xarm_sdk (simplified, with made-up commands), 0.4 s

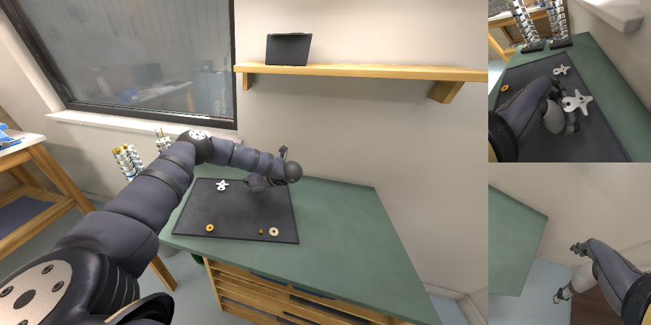R 515 -360 279, 0 0 -100, 100 0 0, 96, tips 15 -12 123, 21 106 124, 4 106 125, -13 107 122, -28 104 102. L 604 257 49, 41 20 -89, 43 -91 0, 20, tips 17 -23 106, 17 -71 107, 7 -45 63, -10 -43 56, -22 -42 51. Base. Head 30 36. Camera 126 44 554, 69 41 -59, 51 -86 0
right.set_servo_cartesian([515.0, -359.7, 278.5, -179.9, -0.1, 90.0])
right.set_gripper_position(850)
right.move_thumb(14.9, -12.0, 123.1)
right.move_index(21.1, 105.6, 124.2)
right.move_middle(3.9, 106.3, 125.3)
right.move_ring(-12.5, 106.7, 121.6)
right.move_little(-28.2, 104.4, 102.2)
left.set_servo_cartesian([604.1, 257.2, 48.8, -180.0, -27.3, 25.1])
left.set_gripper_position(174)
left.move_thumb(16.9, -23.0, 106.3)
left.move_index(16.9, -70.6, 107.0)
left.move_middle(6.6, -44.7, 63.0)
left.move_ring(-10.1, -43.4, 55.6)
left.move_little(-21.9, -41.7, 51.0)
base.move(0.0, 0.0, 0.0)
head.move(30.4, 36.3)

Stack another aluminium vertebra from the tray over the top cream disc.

right.set_servo_cartesian([515.0, -359.4, 278.6, -180.0, 0.0, 90.0])
left.set_servo_cartesian([592.0, 328.3, 122.9, -181.4, -28.3, 21.8])
left.set_gripper_position(40)
left.move_thumb(17.8, -34.6, 102.3)
left.move_index(19.1, -59.9, 103.3)
left.move_middle(6.6, -44.4, 63.6)
left.move_ring(-10.3, -43.7, 55.3)
left.move_little(-21.2, -40.8, 51.4)
head.move(30.3, 36.3)
